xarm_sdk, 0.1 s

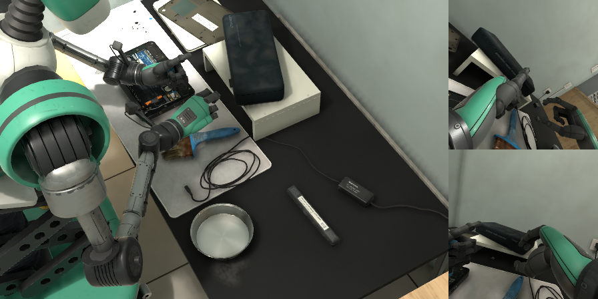R 533 52 146, 57 48 -67, 79 -7 61, 32, tips 15 23 125, 24 70 125, 6 70 125, -10 40 66, -21 39 59. L 525 148 129, 18 -98 3, -98 -18 -3, 0, tips 67 -95 80, 23 -42 60, 6 -41 60, -12 -35 48, -29 -43 57. Camera 126 -988 1412, 24 56 -79, 88 -47 -6
right.set_servo_cartesian([533.2, 52.2, 146.2, 137.4, -24.9, 106.0])
right.set_gripper_position(283)
right.move_thumb(14.6, 23.1, 124.6)
right.move_index(23.6, 69.9, 125.2)
right.move_middle(5.9, 70.4, 124.8)
right.move_ring(-9.7, 40.5, 65.9)
right.move_little(-21.4, 38.8, 59.4)
left.set_servo_cartesian([525.3, 148.3, 128.9, -46.6, -87.9, 146.8])
left.set_gripper_position(0)
left.move_thumb(66.9, -94.6, 79.6)
left.move_index(22.7, -42.0, 59.7)
left.move_middle(5.6, -40.9, 60.1)
left.move_ring(-11.7, -34.7, 47.6)
left.move_little(-28.7, -42.8, 56.7)

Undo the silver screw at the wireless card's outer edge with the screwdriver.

right.set_servo_cartesian([533.8, 52.5, 145.2, 137.5, -24.8, 106.0])
right.set_gripper_position(280)
right.move_thumb(15.0, 22.9, 123.9)
right.move_index(23.5, 69.5, 125.5)
right.move_little(-21.3, 38.9, 59.1)
left.set_servo_cartesian([537.1, 151.7, 121.4, -9.2, -87.0, 120.5])
left.move_thumb(65.0, -95.7, 79.5)
left.move_index(22.7, -44.5, 55.9)
left.move_middle(5.2, -43.6, 55.7)
left.move_ring(-11.8, -37.6, 47.5)
left.move_little(-29.0, -44.3, 55.8)
